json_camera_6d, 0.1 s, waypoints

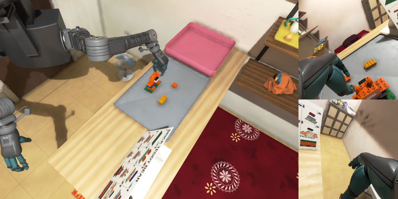R -511 225 742, -5 55 83, 21 82 -53, 96, tips 15 -12 123, 21 106 124, 4 106 125, -13 107 122. L 66 -187 1139, -5 56 83, -83 -49 28, 15, tips 15 -26 124, 15 -68 126, 7 -44 74, -10 -40 66. Base. Camera 1781, 5 -55 -83
{"right": {"position": [-0.511, 0.225, 0.742], "rotation": [0.977, -0.144, 0.159, 0.208, 0.823, -0.529], "gripper": 0.096, "thumb": [0.015, -0.012, 0.123], "index": [0.021, 0.106, 0.124], "middle": [0.004, 0.106, 0.125], "ring": [-0.013, 0.107, 0.122]}, "left": {"position": [0.066, -0.187, 1.139], "rotation": [-0.562, 0.669, -0.487, -0.826, -0.490, 0.279], "gripper": 0.015, "thumb": [0.015, -0.026, 0.124], "index": [0.015, -0.068, 0.126], "middle": [0.007, -0.044, 0.074], "ring": [-0.010, -0.040, 0.066]}, "base": [0.000, 0.000, 0.000]}

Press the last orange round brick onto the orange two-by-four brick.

{"right": {"position": [-0.511, 0.225, 0.742], "rotation": [0.977, -0.144, 0.159, 0.208, 0.823, -0.529], "gripper": 0.096, "thumb": [0.015, -0.012, 0.123], "index": [0.021, 0.106, 0.124], "middle": [0.004, 0.106, 0.125], "ring": [-0.013, 0.107, 0.122]}, "left": {"position": [0.071, -0.183, 1.141], "rotation": [-0.562, 0.672, -0.483, -0.826, -0.493, 0.275], "gripper": 0.014, "thumb": [0.015, -0.026, 0.124], "index": [0.015, -0.067, 0.125], "middle": [0.006, -0.043, 0.073], "ring": [-0.010, -0.040, 0.066]}, "base": [0.000, 0.000, -0.001]}
